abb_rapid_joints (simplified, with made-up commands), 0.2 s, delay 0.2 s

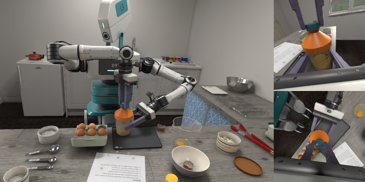R joints 110 14 -90 94 -70 93 -32, 402 1 175, -1 2 -100, 92 39 0, 38. L joints 59 59 -85 121 -63 17 -56, 397 4 62, 19 -92 -34, -98 -21 0, 80. Torso joints 338. Base. Camera 1180 -193 537, -89 30 -34, 28 96 8
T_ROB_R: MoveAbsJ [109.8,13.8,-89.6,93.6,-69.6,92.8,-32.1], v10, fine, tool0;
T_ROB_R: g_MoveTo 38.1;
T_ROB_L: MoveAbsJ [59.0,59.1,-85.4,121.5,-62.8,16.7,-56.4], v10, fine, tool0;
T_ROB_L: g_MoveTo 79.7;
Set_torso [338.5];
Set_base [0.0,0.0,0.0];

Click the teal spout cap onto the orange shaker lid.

T_ROB_R: MoveAbsJ [109.8,13.8,-89.6,93.7,-69.7,92.9,-32.1], v10, fine, tool0;
T_ROB_R: g_MoveTo 64.7;
T_ROB_L: MoveAbsJ [58.6,59.1,-85.1,121.4,-62.4,16.8,-56.9], v10, fine, tool0;
T_ROB_L: g_MoveTo 109.7;
